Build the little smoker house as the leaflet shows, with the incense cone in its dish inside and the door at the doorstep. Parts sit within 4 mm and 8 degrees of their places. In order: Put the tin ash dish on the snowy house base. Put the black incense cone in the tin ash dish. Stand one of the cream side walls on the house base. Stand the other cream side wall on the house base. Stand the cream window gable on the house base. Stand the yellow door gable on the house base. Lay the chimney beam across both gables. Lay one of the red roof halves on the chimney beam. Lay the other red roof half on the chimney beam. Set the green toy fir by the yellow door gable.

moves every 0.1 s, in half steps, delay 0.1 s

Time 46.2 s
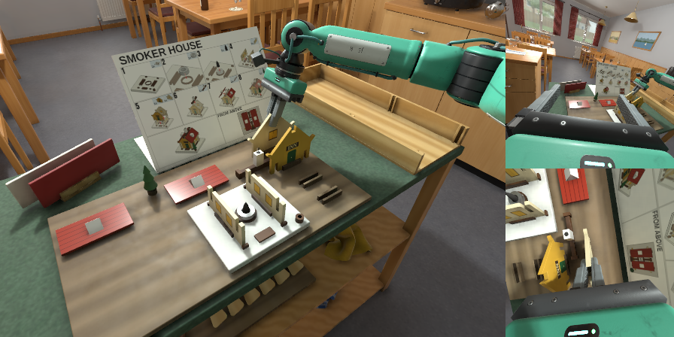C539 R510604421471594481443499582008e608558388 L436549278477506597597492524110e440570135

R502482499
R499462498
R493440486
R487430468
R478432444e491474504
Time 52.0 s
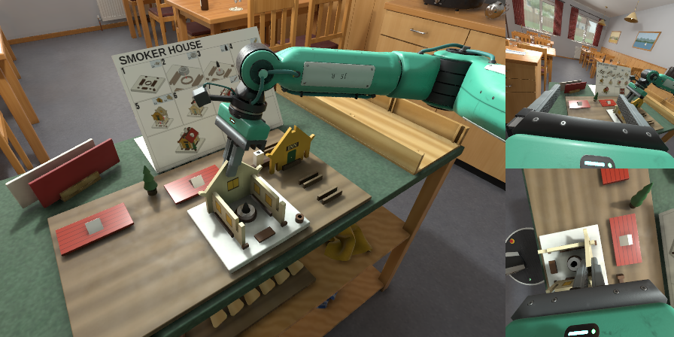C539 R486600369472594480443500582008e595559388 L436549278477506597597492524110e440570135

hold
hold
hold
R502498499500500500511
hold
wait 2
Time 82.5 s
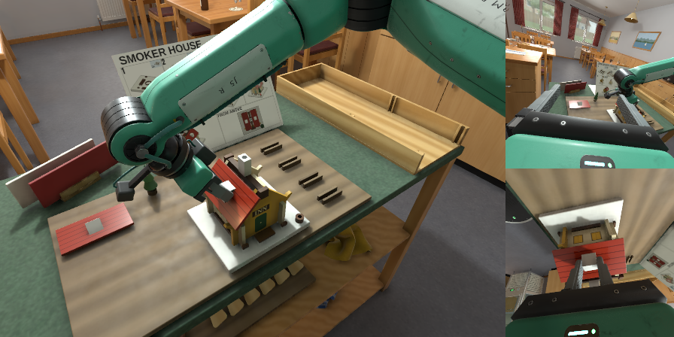C539 R486598352546582533442500582027e540515367 L435549277477506597597492524110e440570135

R503498501500500500500
hold
R504498500501500502500
hold
hold
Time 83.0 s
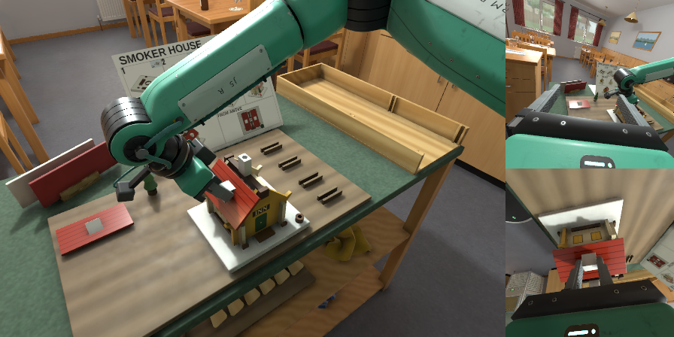C539 R486598352546582533443499582027e540515367 L435549278477506597597492524110e440570135

hold
R503500501500500500512
hold
hold
R496486495499496503500
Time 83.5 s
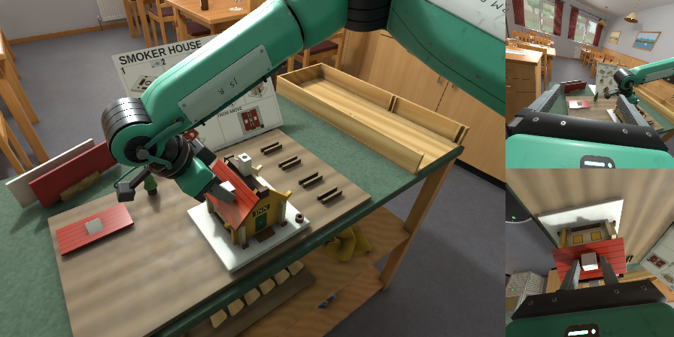C539 R486598353546582533443500582039e540516367 L435549278477506597597492524110e440570135

R484470490499494503500
R468468488498484501500
R454480491496472500500
R447494496494466501500
R446502499494462501500
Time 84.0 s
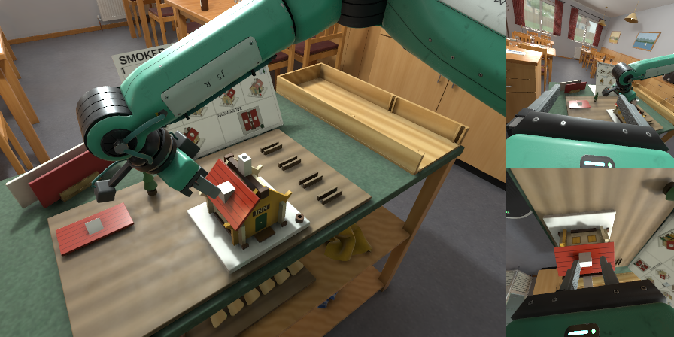C539 R476593350539584538429501570039e536514363 L435549277477506597597492524110e440570135

R447504500495462503500
R447506500496464502509
R447508500496464502500
R445510499494462501500
R446510499494464501500
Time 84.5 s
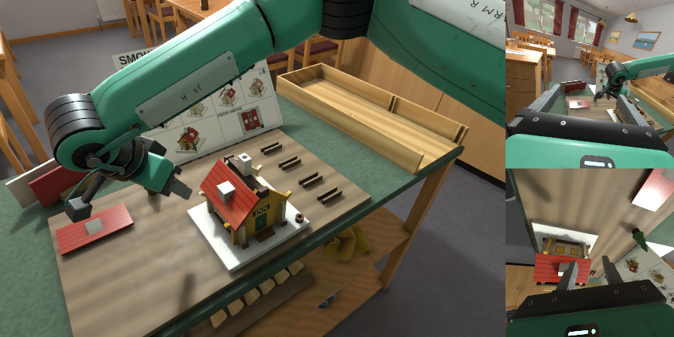C539 R463595350526586545411503545048e531516360 L435549278477506597597492524110e440570135

R446512499495464503500
R447512500495464503500
R447512500495462503500
R448512498495464503500
R448514498495464503500
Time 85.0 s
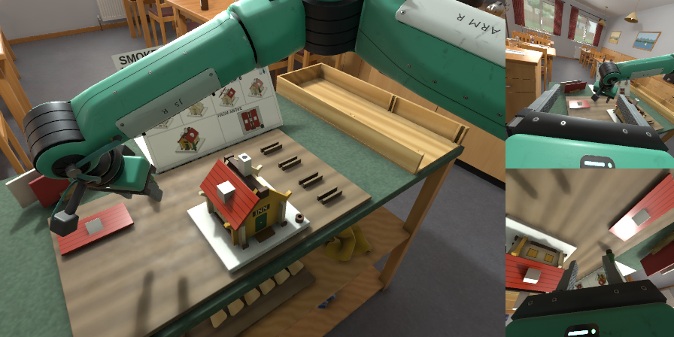C539 R448599350509588546401504512048e526520357 L435549278477506597597492524110e440570135

R447514500494462501500
R449516500494462501500
R448516498495464503500
R448516498495464503500
R451518499495464503500
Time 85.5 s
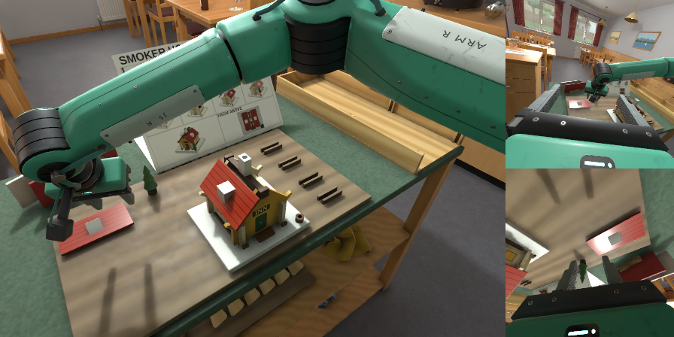C539 R433603350494591541402503479048e522525354 L435549278477506597597492524110e440570135

R451520499495462503500
R453524500495464503500
R456524501496466502500
R468528502496472502500
R480528505496480502500
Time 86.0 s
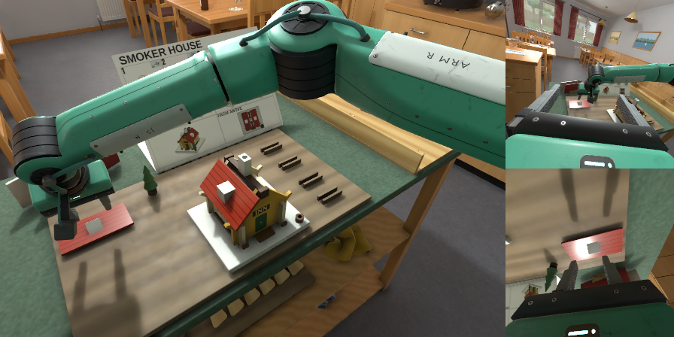C539 R419611349480593532415501447048e518534351 L435549278477506597597492524110e440570135

R492520506498490501500
hold
hold
hold
hold
